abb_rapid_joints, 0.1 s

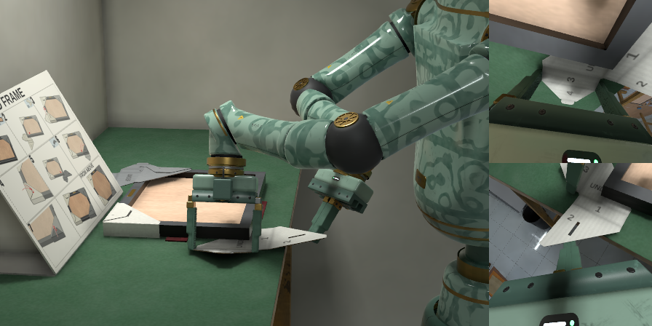R joints 64 8 -99 113 45 -97 -71, 374 98 16, 55 34 -76, 52 -86 -1, 0. L joints 72 13 -79 72 96 -127 0, 540 127 17, 7 34 -94, -98 20 0, 101. Torso joints 335. Base. Camera 620 1452 570, -8 -95 -29, -100 9 0
T_ROB_R: MoveAbsJ [63.6,7.8,-99.4,112.5,44.8,-97.4,-71.0], vmax, fine, tool0;
T_ROB_R: g_MoveTo 0.0;
T_ROB_L: MoveAbsJ [71.9,12.7,-78.8,71.7,96.0,-127.5,-0.1], vmax, fine, tool0;
T_ROB_L: g_MoveTo 101.0;
Set_torso [335.0];
Set_base [0.0,0.0,0.0];

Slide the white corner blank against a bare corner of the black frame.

T_ROB_R: MoveAbsJ [63.8,11.3,-99.9,115.9,44.3,-97.4,-70.9], vmax, fine, tool0;
T_ROB_L: MoveAbsJ [71.1,11.8,-76.8,71.5,95.9,-124.4,-2.0], vmax, fine, tool0;
T_ROB_L: g_MoveTo 90.4;
